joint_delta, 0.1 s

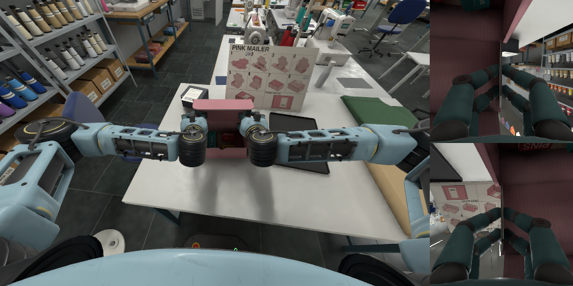R joints 89 41 -104 129 13 -86 12, 527 -101 961, 91 -2 -41, 3 100 3, 0, tips 19 -5 130, 19 7 130, -19 7 129, -19 -5 130. L joints 77 35 -94 128 10 -99 10, 516 99 961, 90 14 -41, -17 98 -4, 0, tips 19 5 130, 19 -7 130, -19 -7 130, -19 5 131. Torso joints 640. Base. Head 3 53. Camera 126 4 1332, 60 3 -80, 6 -100 0

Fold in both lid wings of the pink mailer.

R426453388486221398619500t500527482i500462467m500461466r500535472 L459449359475252422604500t500474482i500539468m500539467r500462467 B500500500 E500499
